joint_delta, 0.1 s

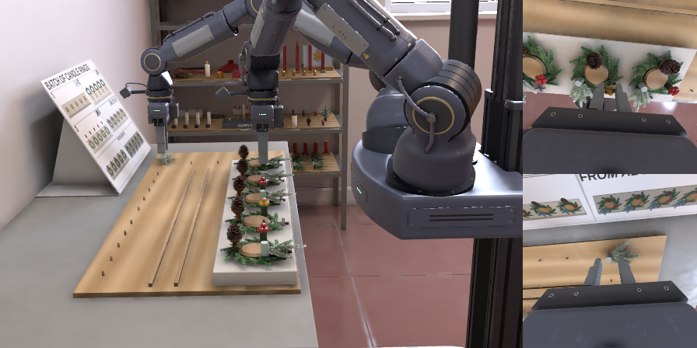R joints 5 59 -16 53 -6 64 -10, 630 -329 56, 0 1 -100, -1 -100 -1, 30. L joints -29 55 22 96 -41 55 75, 371 -101 86, 0 1 -100, -1 -100 -1, 19. Torso joints 451. Base. Camera 373 1280 459, 0 -96 -29, -100 0 -2

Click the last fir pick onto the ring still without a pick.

R498501498504498494502500 L500501499501499498501491
